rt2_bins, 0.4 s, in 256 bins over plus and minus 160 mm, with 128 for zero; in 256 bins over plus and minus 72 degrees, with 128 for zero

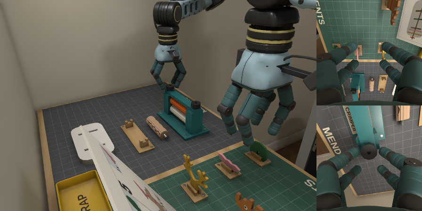R 405 -221 110, 0 0 -100, 99 11 0, 31, tips 18 -23 131, 19 24 131, -19 23 131, -19 -23 131. L 337 201 191, 0 0 -100, 94 33 0, 39, tips 18 28 131, 19 -27 131, -19 -28 131, -19 28 131. Base. Camera 534 510 411, -11 -88 -46, -99 14 -3

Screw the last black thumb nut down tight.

0 136 138 128 128 128 217 185 128 128 128 128 128 128 128 128 128 128 128 128 128 128 128 128 128 128 165 128 128 128 128 128 128 128 128 128 128 128 128 128 128 128
